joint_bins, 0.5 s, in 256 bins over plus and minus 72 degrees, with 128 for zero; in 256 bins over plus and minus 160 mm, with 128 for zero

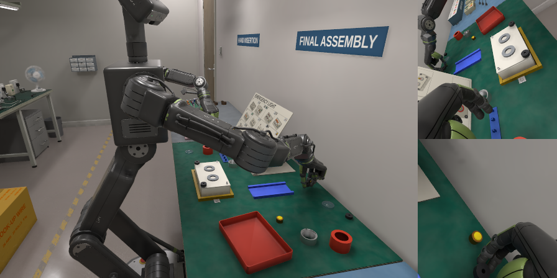R joints 67 30 -85 71 56 -43 28, 620 -129 36, 0 0 -100, 92 39 0, 15, tips 15 31 125, 24 62 126, 6 60 126, -10 40 64, -21 40 57. L joints 91 94 -106 125 113 -54 -57, 303 298 152, -1 -1 -100, -25 97 -1, 61, tips 15 -9 125, 23 -85 126, 6 -84 125, -10 -40 66, -22 -39 60. Torso joints 459. Base. Camera 93 -901 564, 17 92 -37, 98 -18 -1

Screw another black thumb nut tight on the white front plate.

129 134 123 166 115 118 144 2 128 131 127 127 126 127 128 127 127 128 128 125 128 128 126 128 128 128 128 128 128 128 161 128 128 128 128 128 128 128 128 128 128 128 128 128 128 128 128 128 128 128
